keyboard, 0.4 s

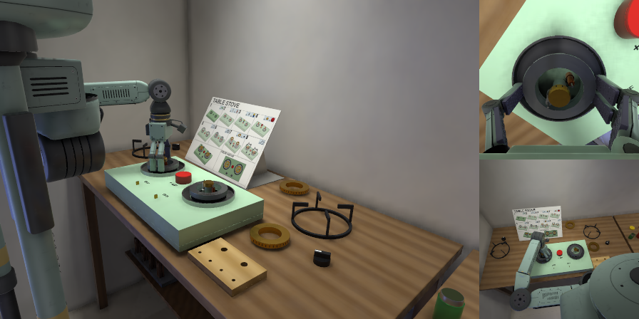R -251 358 1027, 0 100 0, -8 0 -100, 105. Base. Camera 445, 1 31 95, 100 -3 0

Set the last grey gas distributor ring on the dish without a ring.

> f1 z12
